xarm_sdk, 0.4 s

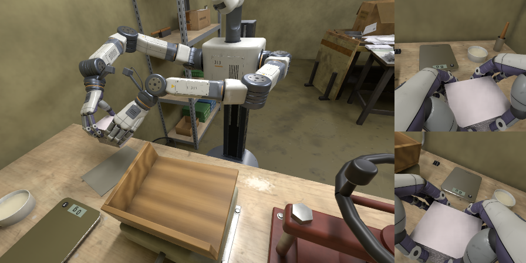R 657 -285 148, -2 35 -94, 100 6 0, 72, tips 15 4 124, 21 91 126, 4 91 125, -13 92 122, -28 88 109. L 654 -239 149, 4 -68 -74, -100 -7 1, 75, tips 15 -3 124, 21 -93 125, 4 -93 125, -12 -92 121, -28 -91 108. Base. Camera 983 277 519, -69 -39 -61, -43 90 -8
right.set_servo_cartesian([657.2, -285.0, 148.3, -179.9, -20.3, 93.6])
right.set_gripper_position(640)
right.move_thumb(14.9, 3.9, 124.3)
right.move_index(20.8, 90.9, 125.6)
right.move_middle(4.0, 91.5, 125.2)
right.move_ring(-12.9, 91.6, 121.7)
right.move_little(-27.6, 88.0, 108.8)
left.set_servo_cartesian([653.7, -239.4, 149.0, 179.1, -42.6, -85.2])
left.set_gripper_position(666)
left.move_thumb(15.5, -2.7, 124.1)
left.move_index(20.9, -93.1, 125.3)
left.move_middle(4.1, -92.7, 125.3)
left.move_ring(-12.4, -92.5, 121.4)
left.move_little(-27.8, -91.4, 108.4)
base.move(0.0, 0.0, 0.0)

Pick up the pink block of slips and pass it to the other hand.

right.set_servo_cartesian([656.4, -285.0, 148.2, -180.0, -20.3, 93.6])
right.set_gripper_position(507)
right.move_thumb(14.7, 20.9, 123.3)
right.move_index(20.8, 81.9, 125.6)
right.move_middle(4.0, 86.5, 125.2)
right.move_ring(-12.9, 88.7, 121.6)
right.move_little(-27.6, 88.1, 108.8)
left.set_servo_cartesian([653.0, -239.4, 149.5, 179.0, -42.5, -85.2])
left.set_gripper_position(507)
left.move_thumb(17.3, -38.1, 120.3)
left.move_index(20.1, -72.9, 125.5)
left.move_middle(4.1, -81.5, 124.3)
left.move_ring(-12.5, -86.6, 121.4)
left.move_little(-27.8, -88.4, 108.9)
